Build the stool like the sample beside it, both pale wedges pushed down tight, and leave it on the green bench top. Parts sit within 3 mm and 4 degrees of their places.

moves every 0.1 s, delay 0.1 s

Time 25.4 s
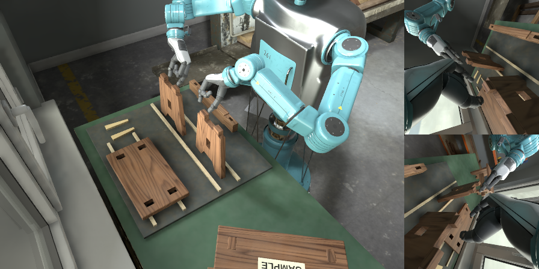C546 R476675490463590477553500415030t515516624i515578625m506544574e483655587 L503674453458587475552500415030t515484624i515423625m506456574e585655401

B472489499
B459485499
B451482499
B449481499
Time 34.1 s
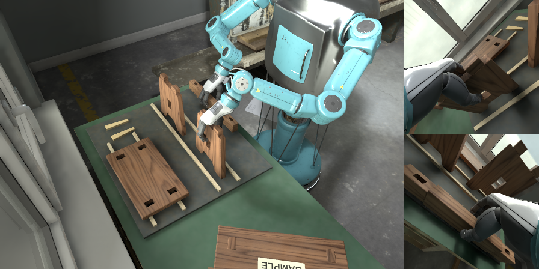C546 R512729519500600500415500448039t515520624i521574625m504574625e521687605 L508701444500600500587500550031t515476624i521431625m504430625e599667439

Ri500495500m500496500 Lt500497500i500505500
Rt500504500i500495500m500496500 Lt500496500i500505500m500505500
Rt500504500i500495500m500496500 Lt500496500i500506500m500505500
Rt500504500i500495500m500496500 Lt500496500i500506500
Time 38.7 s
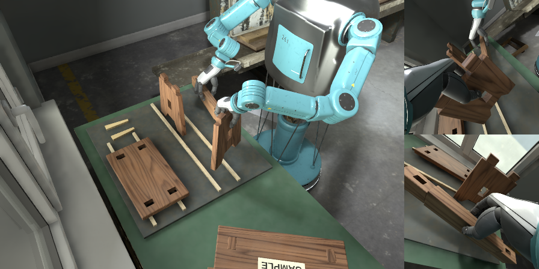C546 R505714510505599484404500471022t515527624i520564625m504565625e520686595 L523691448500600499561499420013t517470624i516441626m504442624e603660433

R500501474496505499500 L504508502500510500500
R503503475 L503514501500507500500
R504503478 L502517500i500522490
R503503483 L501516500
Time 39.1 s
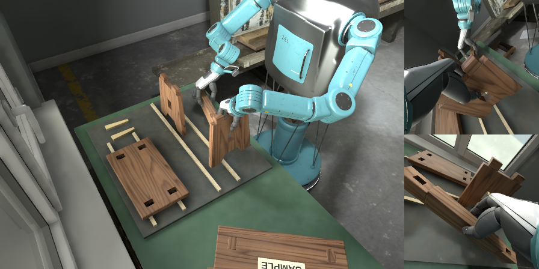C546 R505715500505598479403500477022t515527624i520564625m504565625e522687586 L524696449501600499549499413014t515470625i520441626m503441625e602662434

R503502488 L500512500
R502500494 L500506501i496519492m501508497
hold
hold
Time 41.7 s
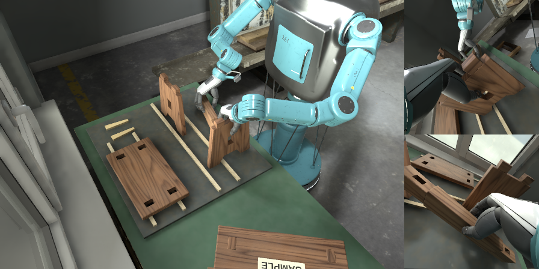C546 R506717495504597476402500480022t515527624i520564626m504564625e523688583 L524700449494600502553505415014t517470625i523442626m504441626e605664434

L498510497
R499500499501501500500 L498510497t501471488i497520491m500508495
hold
hold
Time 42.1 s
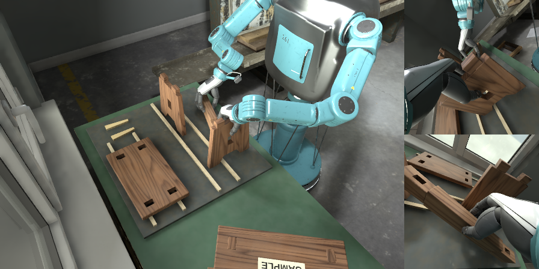C546 R507717495504597477402500483022t515527624i520564626m504564625e524688581 L524700449494600502553505415014t518470624i523442626m504441625e605664434

hold
R499499500500498500500 L499505498499501501500
R499499500500497500500 L499505497499502503500
R498499499500496500500 L498507497
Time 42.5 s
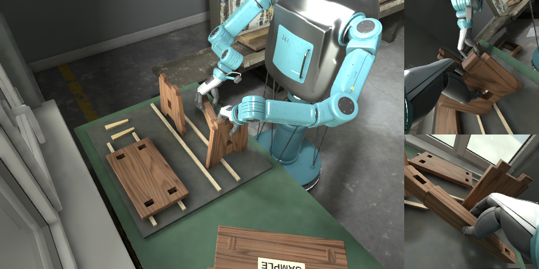C546 R506717495504597477402500480022t515527624i520564626m504564625e523688582 L523701448492600502552506414014t518470624i523441626m504441624e605665434

R499499499500497501500 L498509497499500501500
hold
hold
hold
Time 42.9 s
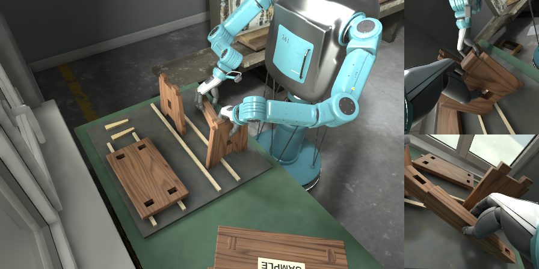C546 R506716495504597478403499478022t515527624i520564626m504564625e523687583 L523701448491600502551506414014t518470624i523441626m504441624e606665434

R499500495500498499500 L499509497
R499500491500497499500 L499509497500500500500
R502500493
R505501499500499500500
R508502502 Lt499472489m501508497
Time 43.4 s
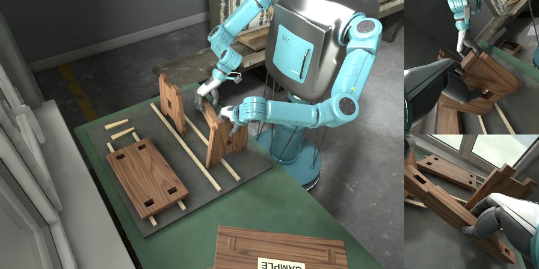C546 R507716493505597478403499475022t515527624i520564626m504564625e523687581 L523701448491600502551507414014t518469624i523441626m504441624e606665434

R508502503
R509503502
R509504501
R509506501
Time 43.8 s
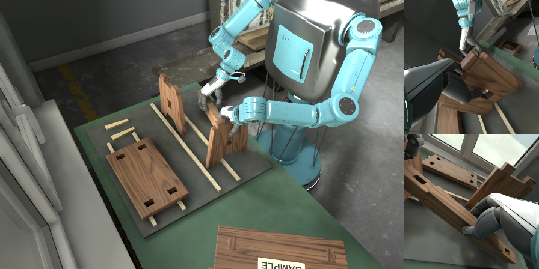C546 R511718494505597478403499475022t515527624i520564626m504564625e525689582 L523701448491600502551507414014t518469624i523441626m504441625e606665434

R508506500
R504506499501498500500
R500504498502496500500
R493499496503493501500e492491499
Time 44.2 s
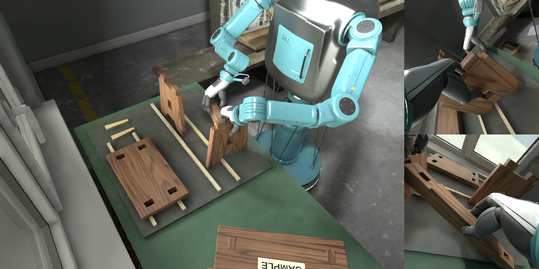C546 R514720494505597478404499473022t517527624i520564626m504563625e526690582 L523701448490600502551507414014t518469624i523441626m504441625e606665434

R487495494505490501500t501528490m500494497
R483492492506489502500
R482490490506488503500
R483488488506487503500
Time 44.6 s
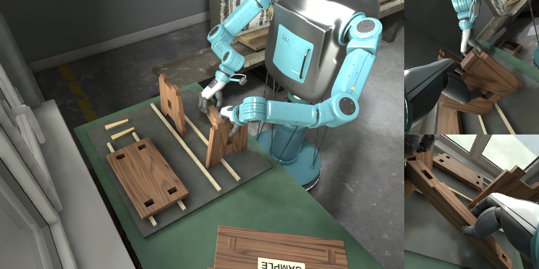C546 R509718492505599486408499460022t517527624i520564626m504563625e521684580 L523701448490600502551507414014t518469624i523441626m504441625e606665434

R484488488506488503500
R490492491504492502500
Rt500528490
hold
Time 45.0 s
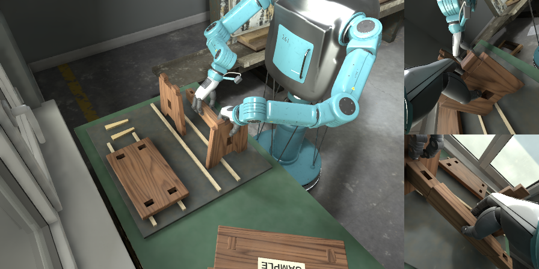C546 R504714489503600494415500448022t517527624i520564626m504563625e518680577 L523701448490600502551507414014t518469624i523441626m504441625e606665434

hold
Lt498473490
hold
R499501499
Rt499528490i500479492
hold
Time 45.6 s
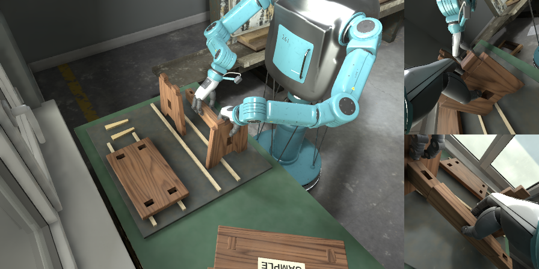C546 R504714489503600494415499448022t517527624i520564626m504563625e518680577 L523701448490600502551507414014t518470624i523441626m504441625e606665434

hold
R499499499501499501500
R498497498502497501500
R497496497502496502500
R496496497503496502500
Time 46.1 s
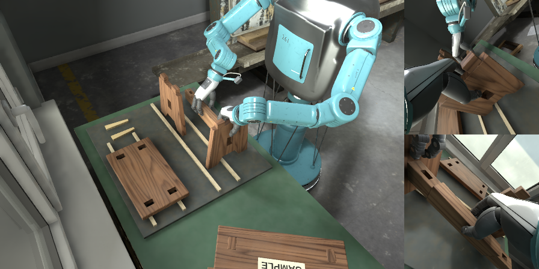C546 R503713488502600495416499446022t517527624i521564626m504563625e518679576 L523701448490600502551507414014t518470624i523441626m504441625e606665434

R496496497503496502500t498528490m500495498
R496496497503496501500
R497498498
R498499498
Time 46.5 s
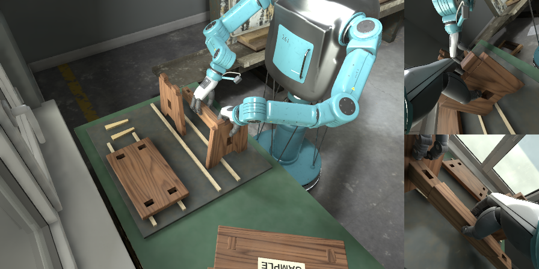C546 R502712488500600499418499442022t517527624i521564626m504563625e517677574 L523701448490600502551507414014t518470624i523441626m504441625e606665434

R499498496501499501500
R499497495501498501500
R499497494502497501500
R498497494t497528490
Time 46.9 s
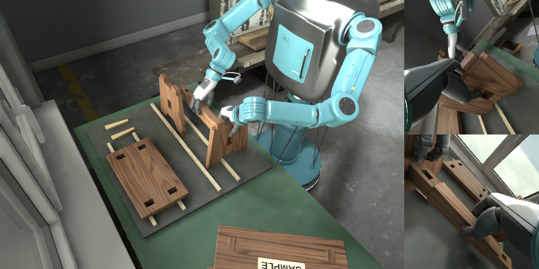C546 R501711486499600500419499441022t517527624i521564626m504563625e517676573 L523701448490600502551507414014t518470624i523441626m504441625e606665434

R498497494501498501500
R499498495501498501500
R500498494
R501498493501499500500
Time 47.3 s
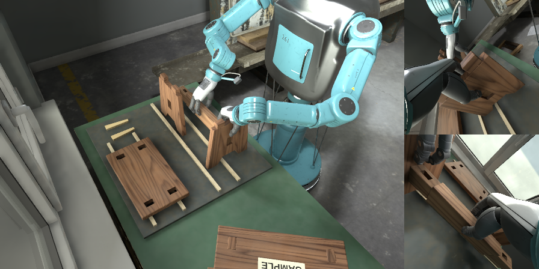C546 R501710484497600502420499439022t516527624i521564626m504564625e518674570 L523701448490600502551507414014t518470624i523441626m504441625e606665434

R502498493501500500500
R503499494501501500500
R503499495501501500500
R503499495
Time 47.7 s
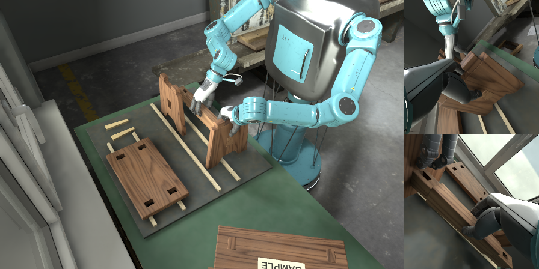C546 R502709482497600503420500440022t515527624i521564626m504564625e519674567 L523701448490600502551507414014t518470624i523441626m504441625e606665434

R502500494
R503500494500501500500
R503500494
R502500495
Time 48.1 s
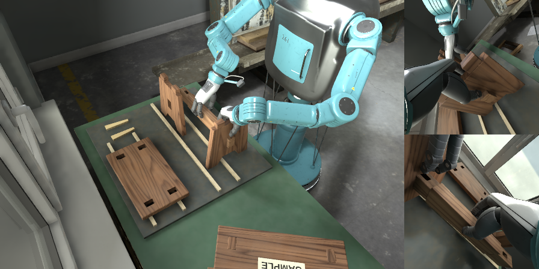C546 R504709480497600503419500442022t515527624i521564626m504564625e520673565 L523701448490600502551507414014t518470624i523441626m504441625e606665434

R502500495
R503500494500500500500
R503500494
R503500494
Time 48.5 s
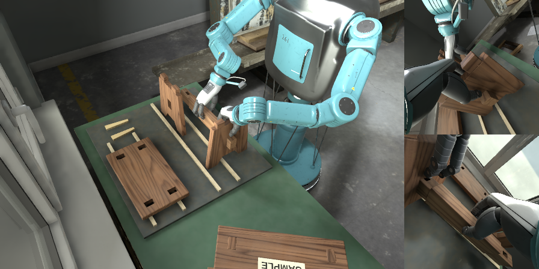C546 R505709478497600503418499442022t515527624i521564626m504564625e521673563 L523701448490600502551507414014t518470624i523441626m504441625e606665434

R503500494
R503500494
R503500495e500496495
R502500495
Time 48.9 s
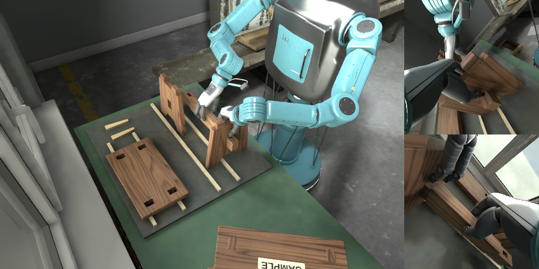C546 R506709476497600503418499442022t515527624i521564626m504564625e522673561 L523701448490600502551507414014t518470624i523441626m504441625e606665434

R502500494
R503500494 Lt497472489m500507497
R504500494
R503500495
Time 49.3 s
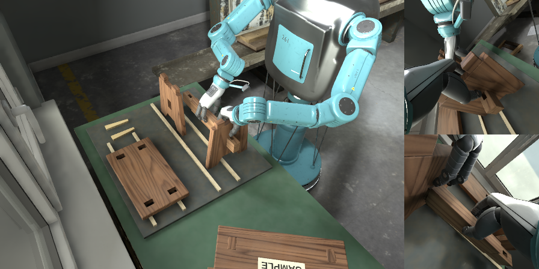C546 R507709474497600503418499442022t515527624i521564626m504564625e523672558 L523701448490600502551507414014t518470624i523441626m504441625e606665434

R502500496
hold
hold
R499504501497499497500 L496509503496500497500
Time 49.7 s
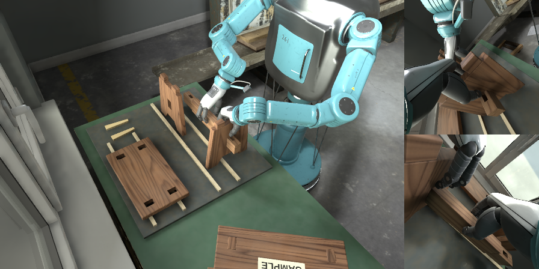C546 R508709473496600504418499443022t514527624i520564626m504564625e523672558 L523701448490600502551506414014t518470624i523441626m504441625e606665434

R496508506494500495500 L493509508493501495500
R494512509492500494500 L490509511491501494500
R495512510491500494500 L490510512491501493500
R496512509491500494500 L492510510491501494500
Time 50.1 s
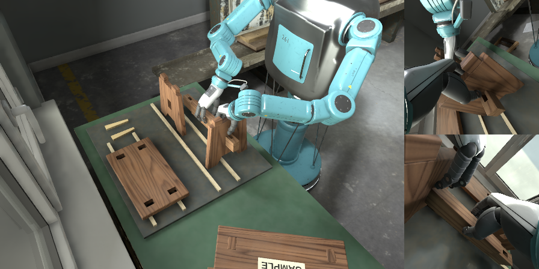C546 R506712476502600495417499444022t514527624i520564626m504564625e521677566 L521701452496600492550495414014t517470624i523442626m504441624e600663436

R496511507492500494500 L493510509492501495500
R497509506493500495500 L494510507493501495500
R498507505494500496500 L495510505494500495500
R498506504496499497500 L496509503495500496500
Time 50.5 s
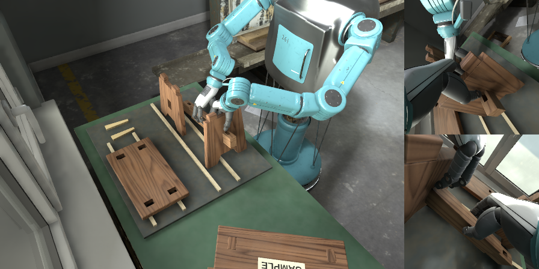C546 R505717479509598483417499445022t514527624i520564626m504564625e521682574 L518702456503598482549483414014t517470624i523442626m504441624e594660439

R498505503497499498500 L497509502496500497500
hold
hold
hold
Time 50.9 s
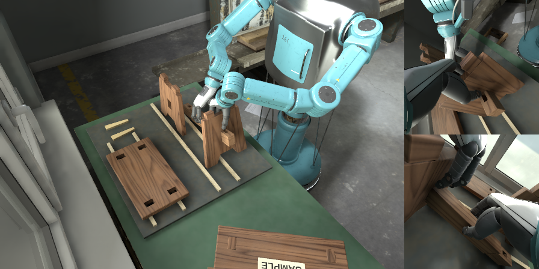C546 R504718480511597480417498445022t514527624i520564626m504564625e521683576 L517702457506597478548478415014t517470624i523442626m504441624e592660440

L500499499500500500500
hold
hold
hold
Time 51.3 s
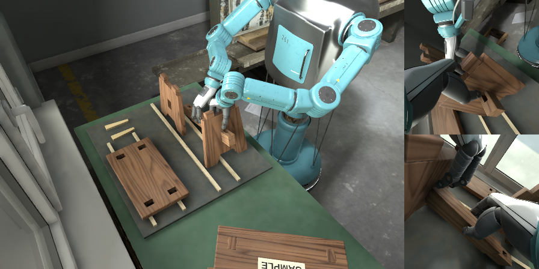C546 R504718480512597480417498445022t514527624i520564626m504564625e521683576 L517702457506597478548478415014t517470624i523442626m504441625e593660440

L500499500
hold
Lt500472489
hold
L500499500
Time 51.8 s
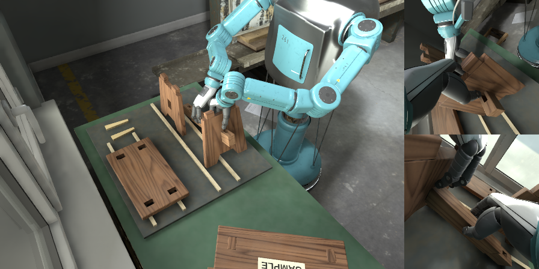C546 R504718480511597480417498445022t514527624i521564626m504564625e521683576 L517702457506597478548478415014t516470624i523442626m504441625e593660440

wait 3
R500501500t500522493i500482493m501495498 L500500500t500477492i498517493m500506498
Rt500509498i500493498m500498499 Lt500491498i499507498m500502499
Rt500499500i500501500m500501500 Lt500501500i500499500m500499500
R501500500500500499500 Lt500501500
Rt499499500i500502500m500502500 Lt500501500i500498500m500498500
R500501500t499498500i500502500m500503500 Lt500501500i500498500m500498500
